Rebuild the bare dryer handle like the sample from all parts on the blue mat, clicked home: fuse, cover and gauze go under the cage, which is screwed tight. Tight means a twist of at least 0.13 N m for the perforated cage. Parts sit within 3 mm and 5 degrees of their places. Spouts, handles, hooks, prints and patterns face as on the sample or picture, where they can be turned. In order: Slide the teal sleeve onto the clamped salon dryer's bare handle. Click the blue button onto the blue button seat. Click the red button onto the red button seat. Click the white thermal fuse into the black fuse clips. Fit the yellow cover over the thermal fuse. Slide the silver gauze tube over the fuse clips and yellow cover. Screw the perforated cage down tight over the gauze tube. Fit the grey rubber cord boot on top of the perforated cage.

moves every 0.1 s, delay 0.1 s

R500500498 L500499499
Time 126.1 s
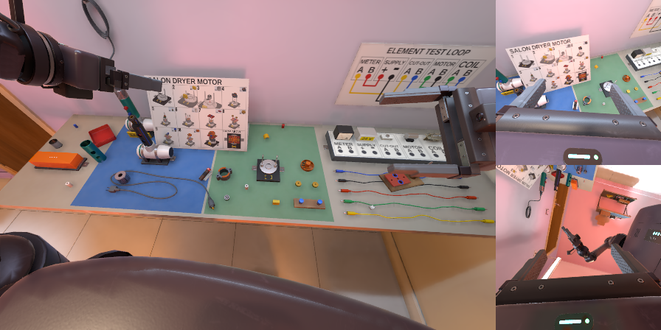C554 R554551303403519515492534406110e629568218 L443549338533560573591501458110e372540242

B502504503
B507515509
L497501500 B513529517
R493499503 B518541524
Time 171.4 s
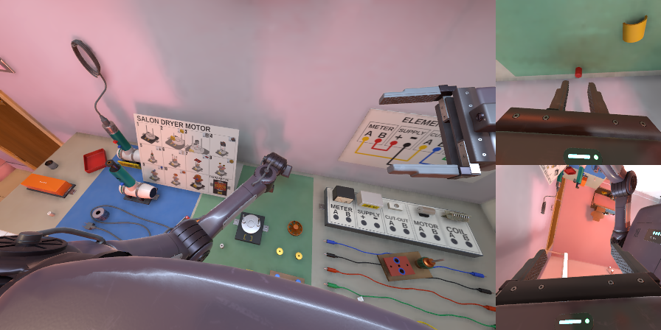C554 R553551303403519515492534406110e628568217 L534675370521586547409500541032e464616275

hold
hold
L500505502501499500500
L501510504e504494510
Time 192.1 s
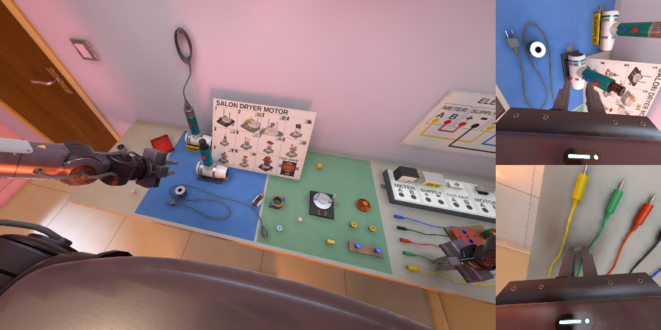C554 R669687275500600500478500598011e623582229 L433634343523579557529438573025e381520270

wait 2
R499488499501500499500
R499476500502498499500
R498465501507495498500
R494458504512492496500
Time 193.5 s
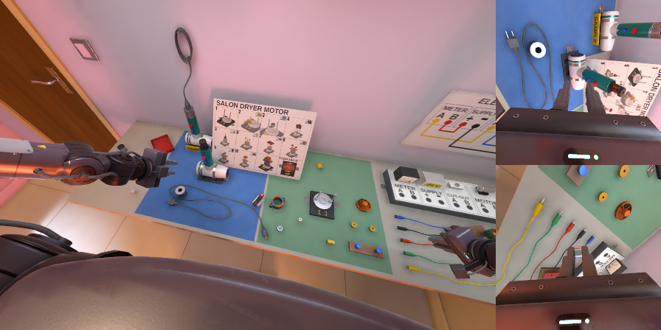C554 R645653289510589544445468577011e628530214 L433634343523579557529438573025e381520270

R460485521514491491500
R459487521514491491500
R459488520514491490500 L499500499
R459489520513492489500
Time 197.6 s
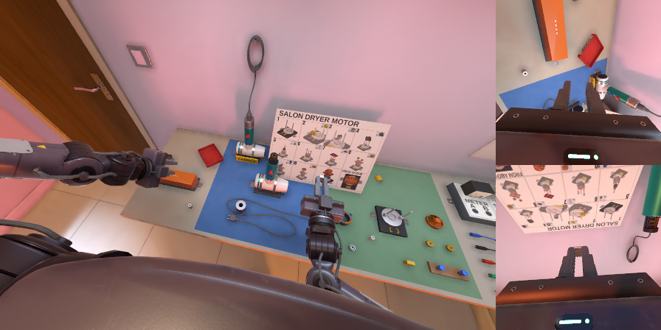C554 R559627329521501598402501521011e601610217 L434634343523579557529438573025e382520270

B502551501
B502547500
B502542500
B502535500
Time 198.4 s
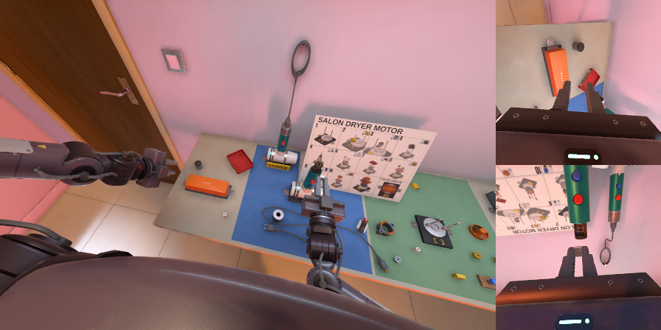C554 R560627329521501598402501521011e601610217 L434634343523579557529438573025e382520270

hold
hold
hold
hold
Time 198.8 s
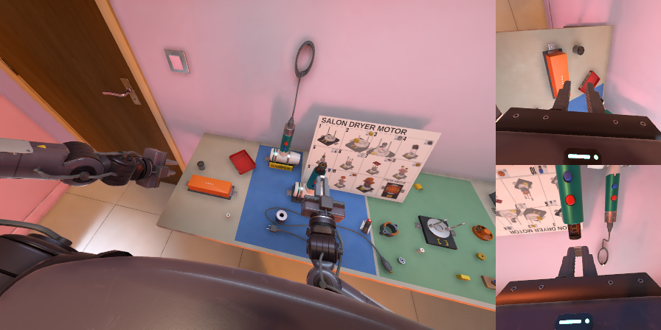C554 R559627329521501598402500521011e601610217 L434634343523579557529438573025e382520271

hold
hold
hold
hold
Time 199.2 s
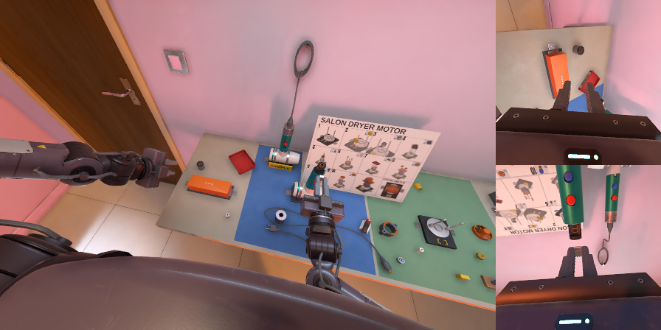C554 R559627329521501598402501521011e600610217 L433634343523579557529438573025e382520270

hold
R503506500
R505512503
R506515507
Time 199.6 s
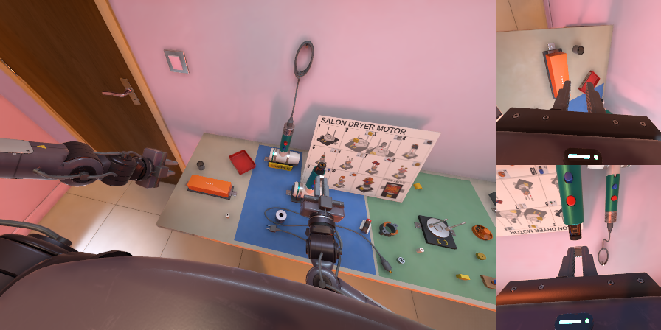C554 R559628330521501598402501521011e600610217 L433634343523579557529438573025e381520271

R507515511
R506509512
R505502511
R503500506
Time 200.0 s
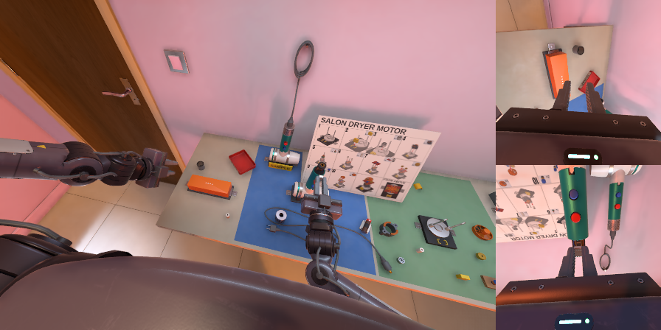C554 R562634334521501598402500521011e599611219 L433634343523579557529438573025e381520270

R501499501
R500499499
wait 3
R501500498
R502500498
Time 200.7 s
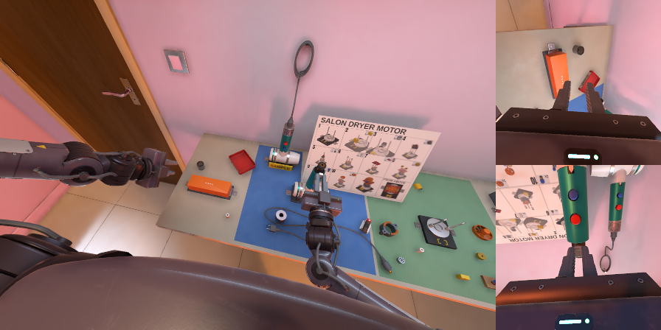C554 R562634336521501598402500521011e599611220 L433634343523579557529438573025e381520270

hold
hold
hold
R501499503501500501500
R501498507
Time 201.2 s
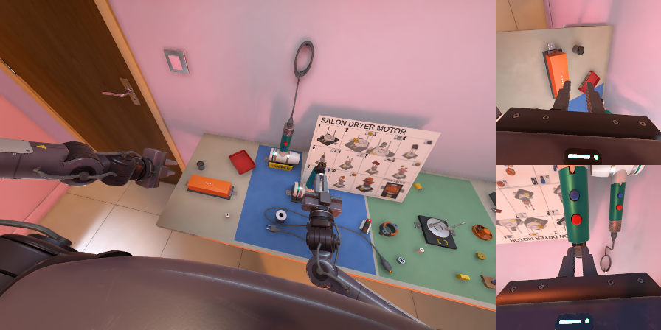C554 R562634336521501598402500521011e599611220 L433634343523579557529438573025e381520270

R501498509
R502499508
R503499508
R503499508
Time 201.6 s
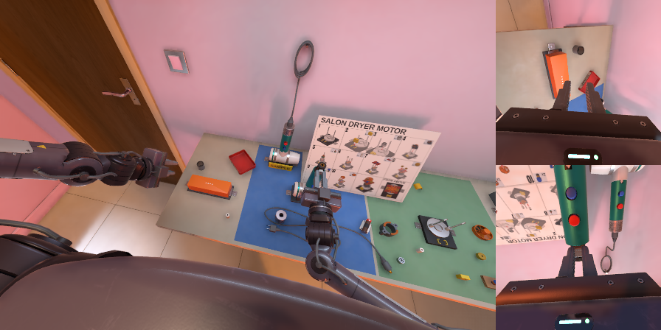C554 R563634340521500598402500521011e598612222 L433634343523579557529438573025e381520270

R502500504
hold
hold
R503499509
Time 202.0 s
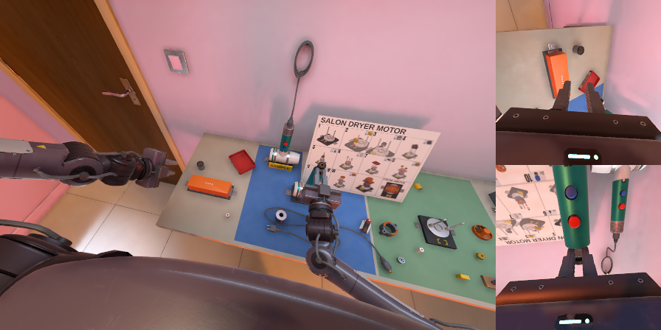C554 R563634343521500598402500521011e598612224 L433634343523579557529438573025e381520271

R505499516
R506499519
R506499519
R506499518
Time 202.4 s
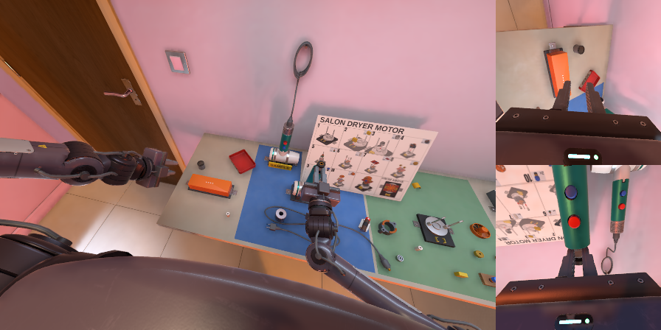C553 R564634346521501598402499521011e598613228 L434633345523578558529438573025e382521274

hold
hold
hold
R503499508
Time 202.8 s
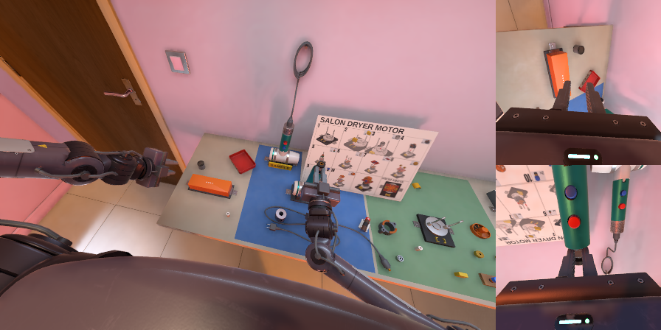C553 R564634346521500598402499521011e598613228 L434634345523578558529438573025e382521274

R501499499500500500500
R500499497
R499499497
hold
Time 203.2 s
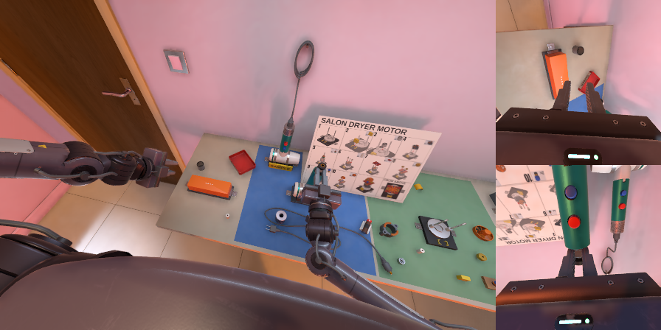C554 R563634342522500598402499522011e598612223 L433634343523579557529439573025e381520270

hold
hold
hold
R500499497500500500512
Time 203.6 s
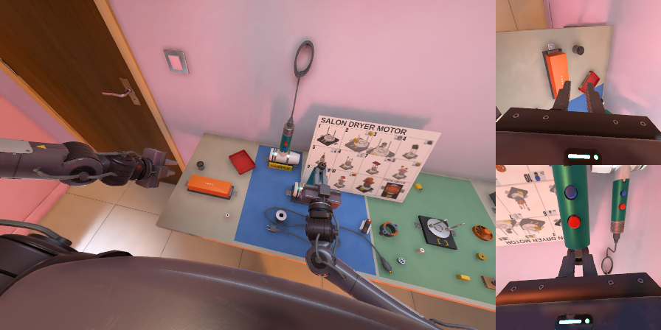C554 R563634342522500598402499522011e598612223 L433634343523579557529438573025e381520270

hold
hold
hold
hold
hold
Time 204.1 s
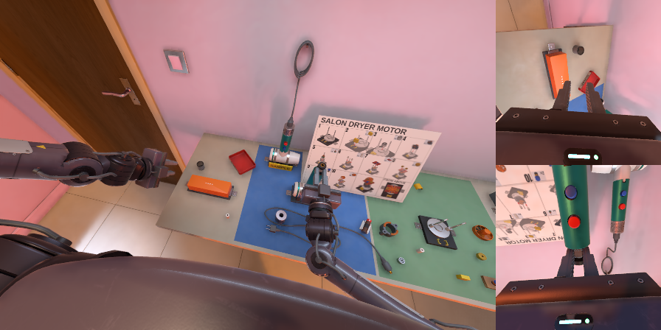C554 R563633342522500598402500522021e598612223 L433634343523579557529438573025e381520270

R500500497
R499501490500500502500
R497501482499500505500
R497501479498500510500
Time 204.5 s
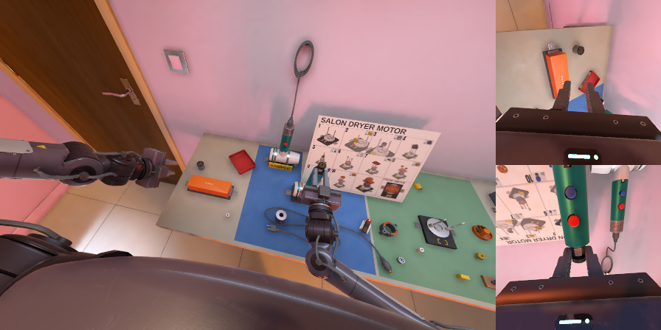C554 R563634340522501598402498522023e598612222 L433634343523579557529438573025e381520270

R498501480497501515500
R501502482496502518500
R504503483495502518521
R507504484495502518500
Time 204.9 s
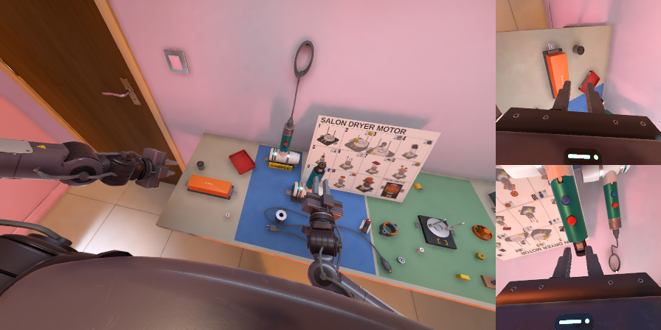C554 R562634332522510597405479523023e600610216 L433634343523579557529438573025e382520271

R510504485496503518500e514487491
R513504486496504518500
R514505488495504518500
R515506490495504517500
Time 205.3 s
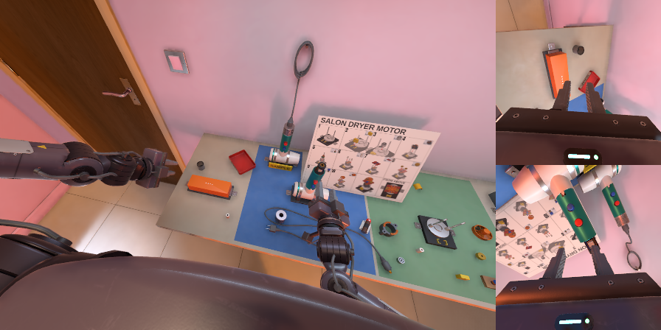C554 R566637326521523595415456530044e606605212 L433634343523579557529438573025e381520271

R517505492496505517500
R517505493496506517500
R517505493495506517500
R517505494495506517500
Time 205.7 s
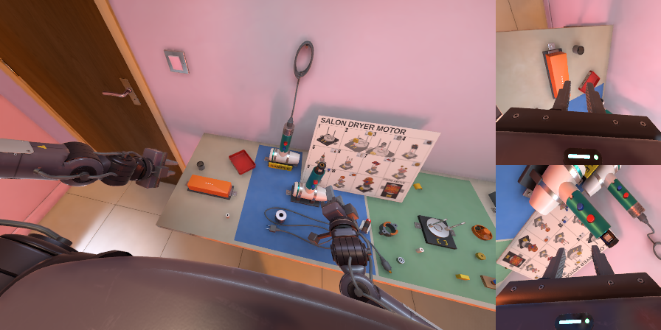C554 R573639323520536591432438539044e612598209 L433634343523579557529438573025e381520271

R517505495495507517500
R517505495495508516500
R517505495495508516500
R517504496495508516500
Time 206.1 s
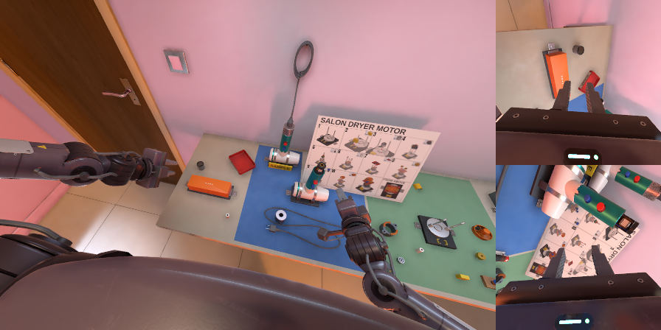C554 R580642321519548586454427551044e619588207 L433634343523579557529438573025e381520271

R517504496495509516500
R517505496495510516500
R516505497495510515500
R516504497495510515500
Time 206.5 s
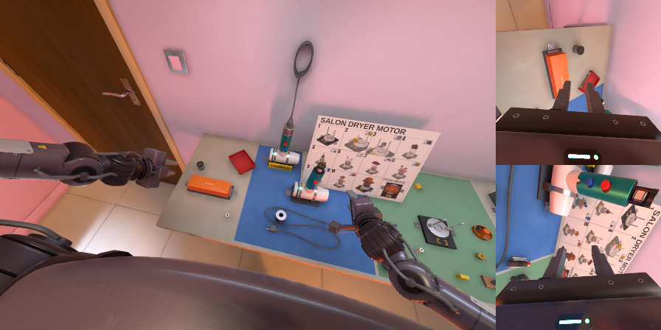C554 R587644319518559579479424561044e624577208 L433634343523579557529438573025e381520271

R516504496494510515500
R517505496494511515500
R517505497494512514500
R517505497494512513500
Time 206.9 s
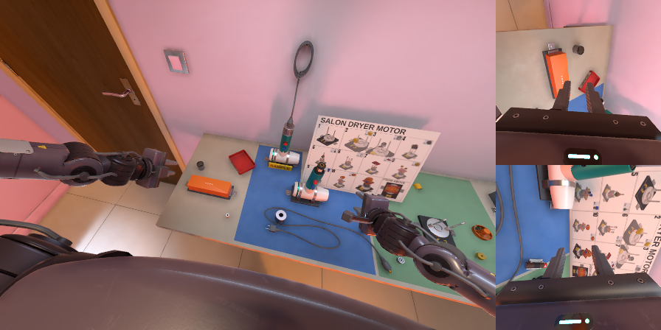C554 R595646319515569571506428569044e627569209 L433634343523579557529438573025e381520271

R516504497494512513500
R516504497494513513500
R517504497494513513500
R517504497494513512500
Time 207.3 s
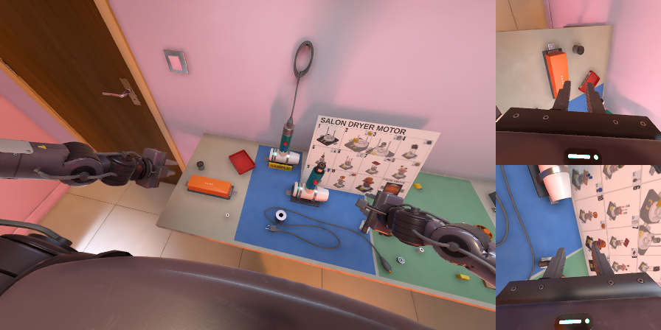C554 R602648318513578561533438571044e628567210 L433634343523579557529438573025e381520271

R516504497493514511500
R516504497493514510500
R516504496494514510500
R517504496494515510500
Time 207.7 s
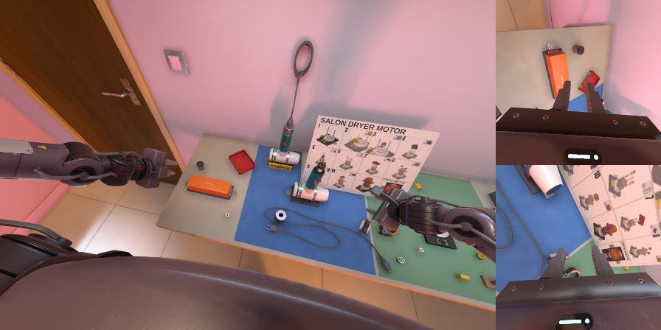C554 R609650317511586551557453567044e627572212 L433634343523579557529438573025e381520271

R516505497493515510500
R516504497493515509500
R516503497493515508500
R517503497493515507500
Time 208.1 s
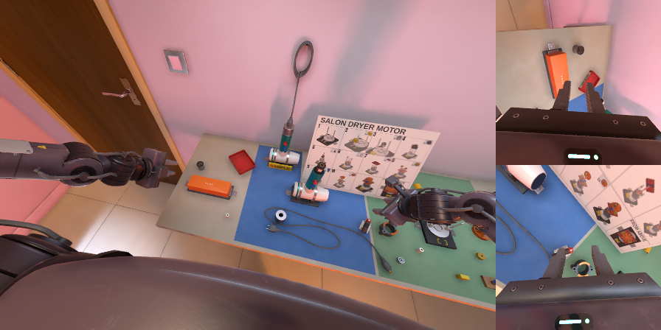C554 R617653316508591540577469556044e625578216 L433634343523579557529438573025e381520271

R517504496493515507500
R516504496493515507500
R516503496492516506500e499504521
R516503496492516505500e502497522
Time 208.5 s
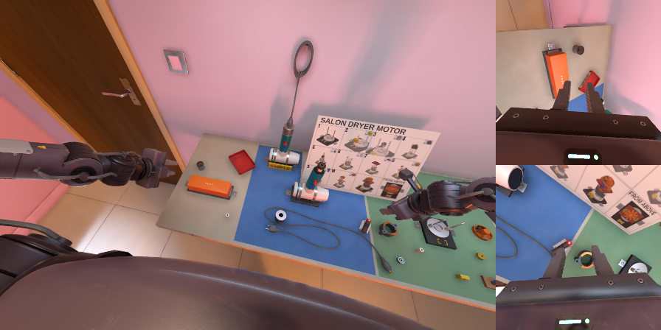C554 R624654315505596528591484538044e624582222 L433634343523579557529438573025e381520270

R516503496492516505500e502494521
R516503495492516505500e501493522
R516502495492516504500e500493522
R516503495492516503500e500493522
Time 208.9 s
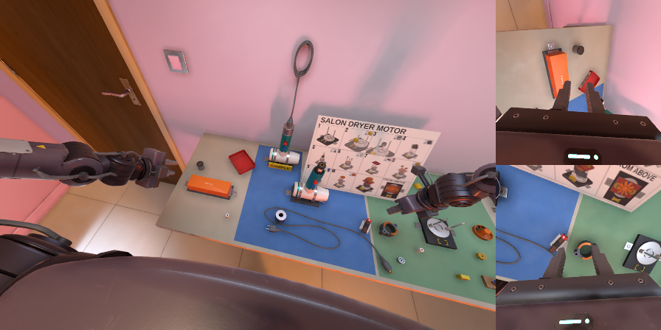C554 R632656314502599515599495516044e624580231 L433634343523579557529438573025e381520270

R515503495493516503500e500492522
R513502495494514502500e499494520
R510501496495510501500e498496517
R505500497497505501500e498498511
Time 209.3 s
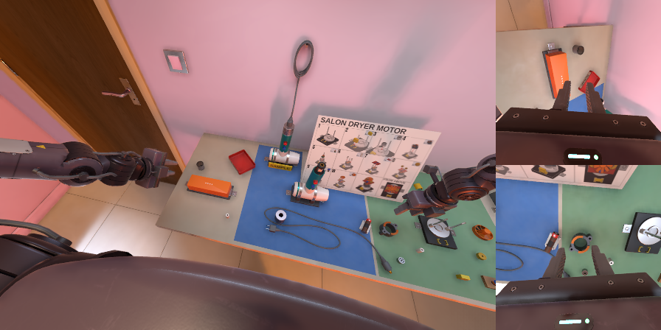C554 R638657312500600503600500492044e624576239 L433634343523579557529438573025e381520270

R502499498499502500500
hold
hold
R499499499
hold
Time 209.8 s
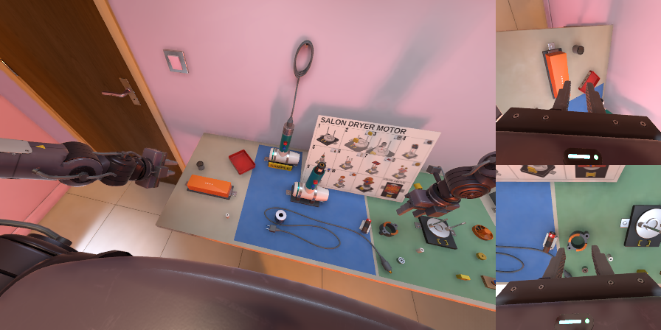C554 R640657312499600500599501487044e624576241 L433634343523579557529438573025e381520270

R498499499
hold
hold
hold
B502498500
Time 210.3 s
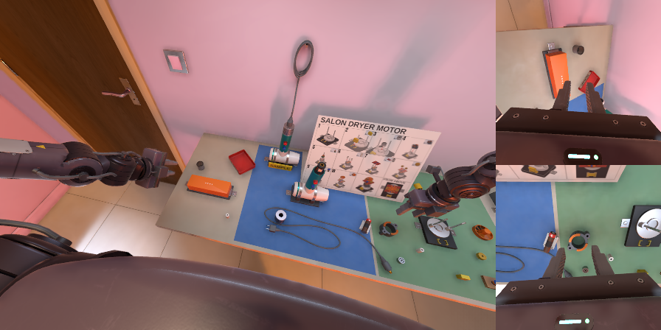C554 R639657312500600500599501487044e624576241 L433634343523579557529438573025e381520270

B508491500
B517481500
B525471500
B532463500
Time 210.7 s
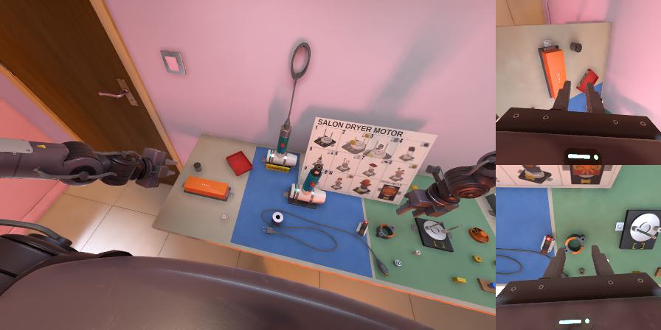C553 R641656312500600501599500487044e625576242 L434634344524579557529438573025e382520271

B536458500
B540454499
B540453499
B539455500
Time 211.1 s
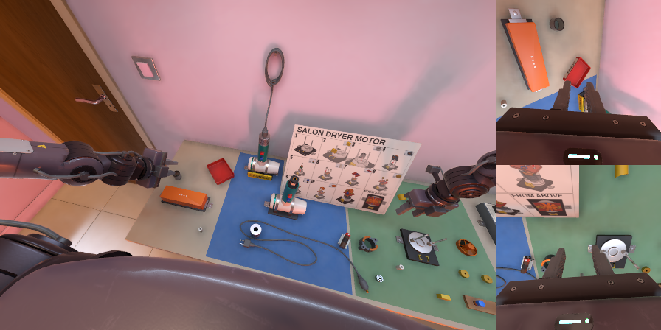C554 R639658312500600500599501487044e621576240 L433634343523579557529438573025e378520268

B536460500
R498497498 B532465500
B525472500
B517480500
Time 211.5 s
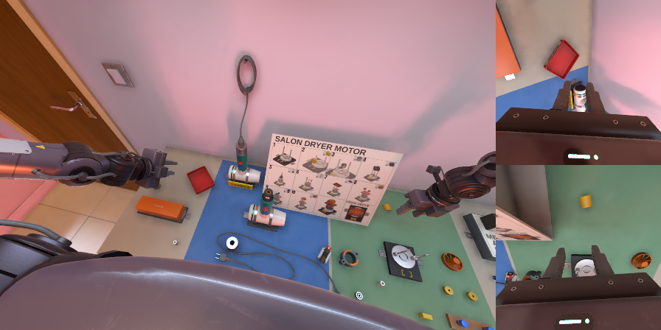C554 R639658311499600500599501487044e621575239 L433634343523579557529439573025e378520268

B508490500
hold
hold
hold
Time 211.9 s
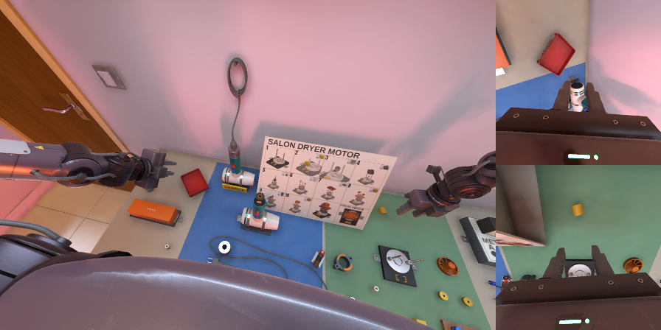C554 R639657311499600501599501488044e623575240 L432634342523579557529438573025e380519270

hold
hold
hold
hold
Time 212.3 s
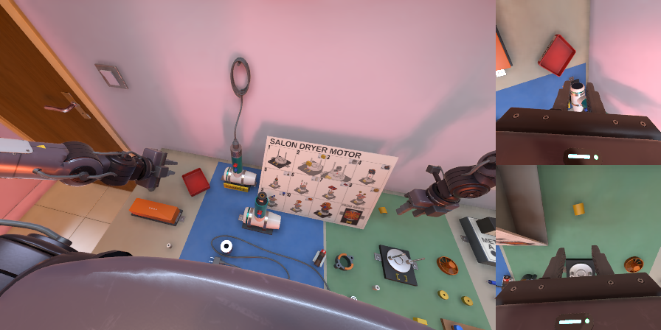C554 R640657312500600500599501487044e624576241 L433634343523579557529438573025e381520270

hold
hold
R499500500
R500506505
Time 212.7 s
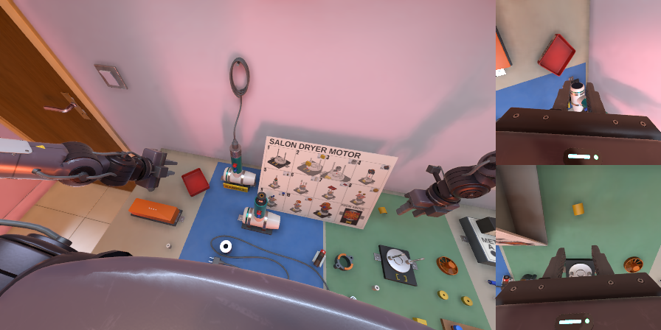C554 R640657312500600501599501487044e624576241 L433634343523579557529438573025e381520270

R502513512e494501519
R503521522
R505526528
R504530526500499499500
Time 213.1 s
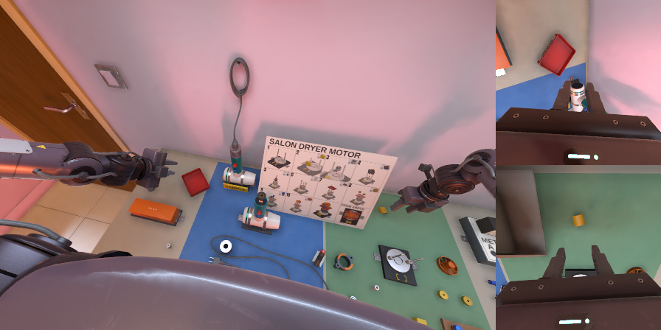C554 R641665319499600500599501487044e621577249 L433634343523579557529438573025e381520270

R503531521
R501527510500500499500
R500520501
R500510498
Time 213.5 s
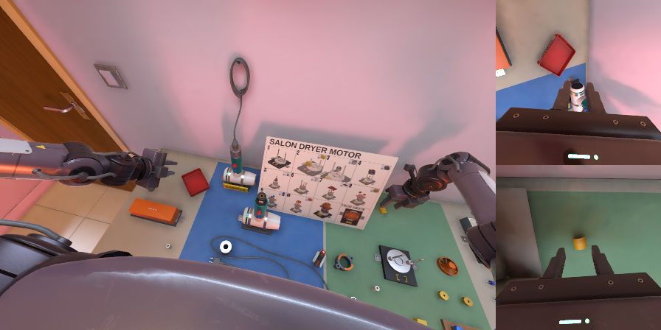C554 R642677326500600500599500488044e610580265 L433634343523579557529438573025e381520270

hold
hold
hold
hold
hold
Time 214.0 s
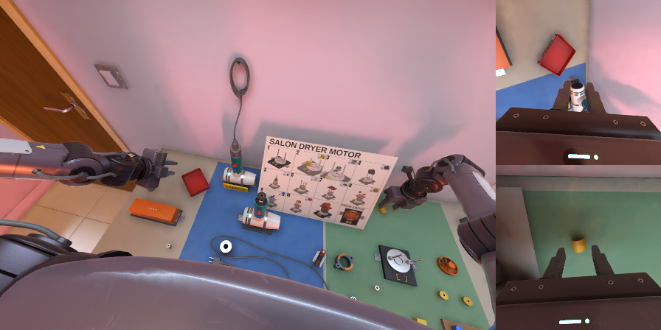C554 R642679327500600500599500488044e608580268 L433634343523579557529438573025e381520270

R498499497
hold
hold
hold
R499503498500496500500
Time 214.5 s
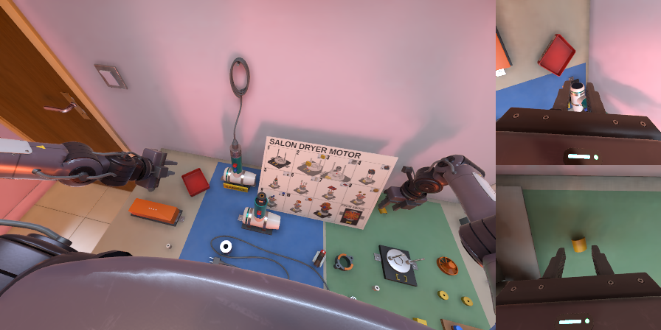C554 R642679326500600500599500488044e608581267 L433634343523579557529438573025e381520270

R500507499500492500500
R503508501501493499500e484501517
R501510499501494499500e486502512
R498513496e491504506
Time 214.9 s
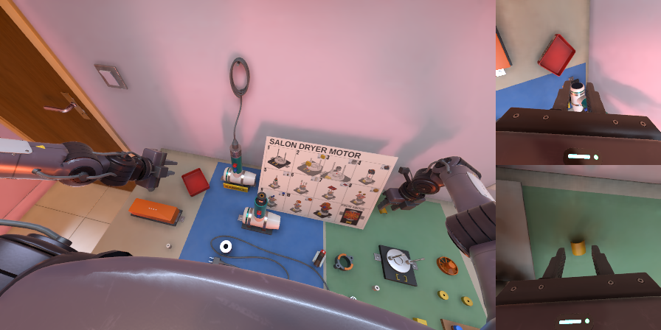C554 R643682327501600501600499496044e604581272 L433634343523579557529438573025e381520270

R497512496499499501500e495504501
R498506495e498503500
hold
hold
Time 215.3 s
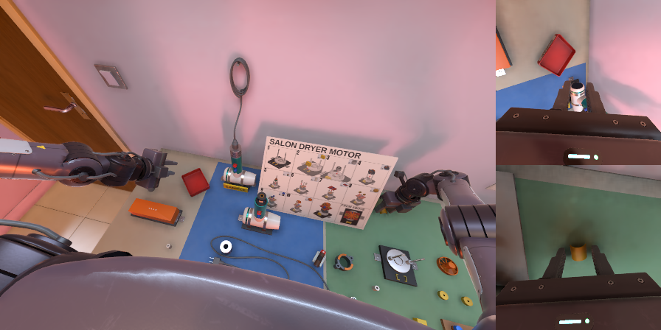C554 R642687326499600499600501499044e602582273 L433634343523579557529438573025e381520270

R499498499501500500477
hold
hold
hold
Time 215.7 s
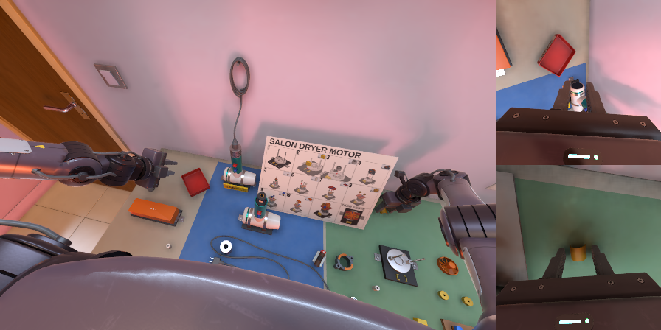C554 R643687326500600500600500499044e602582273 L433634343523579557529438573025e381519270

hold
hold
hold
R498498498500500499493
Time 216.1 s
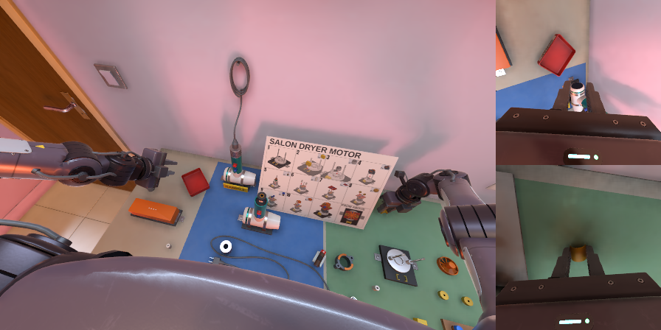C554 R643687326500600500600500499026e602582273 L433634343523579557529438573025e381520270

R498498497500500500504
R498498497500500500500
hold
hold
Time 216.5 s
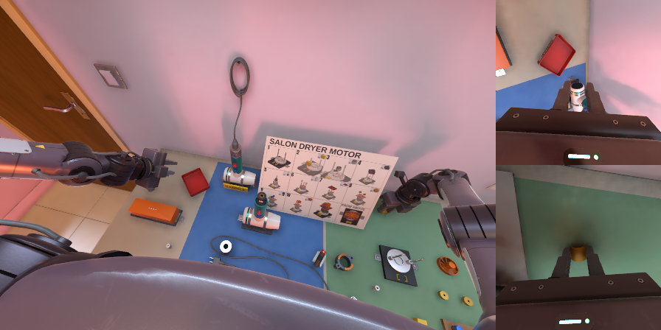C554 R643687326500600500600500499025e602582273 L433634343523579557529438573025e381520270

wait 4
R499498498
hold
hold
R500487499502500500500
